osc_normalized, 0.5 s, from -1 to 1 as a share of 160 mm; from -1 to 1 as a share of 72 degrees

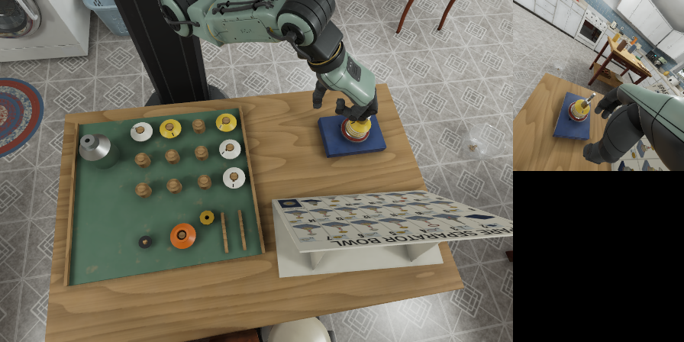R 498 443 174, 0 1 -100, 37 93 1, 67, tips 19 13 149, 31 99 150, 8 99 150, -13 48 80. Base. Camera 821 173 707, -34 11 -94, 15 99 6

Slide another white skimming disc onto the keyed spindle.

[0.016, -0.575, -0.252, -0.001, -0.003, -0.284, -0.18, 0.000, 0.000, 0.000, 0.000, 0.000, 0.000, 0.000, 0.000, 0.000, 0.000, 0.000, 0.000, 0.000, 0.000, 0.000]
